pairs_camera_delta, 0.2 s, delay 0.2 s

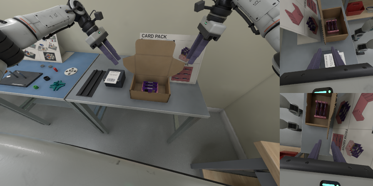R 262 -178 485, -14 61 78, 14 -77 62, 40. L -135 -194 551, 52 59 61, -13 77 -63, 39. Base. Camera 485, 0 -63 -78

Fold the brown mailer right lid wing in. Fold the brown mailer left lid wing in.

R: position x=-28 y=+15 z=+28 rotation rx=+0.2 ry=-0.4 rz=-0.6 | L: position x=+41 y=+21 z=+18 rotation rx=+0.5 ry=+0.0 rz=+0.0
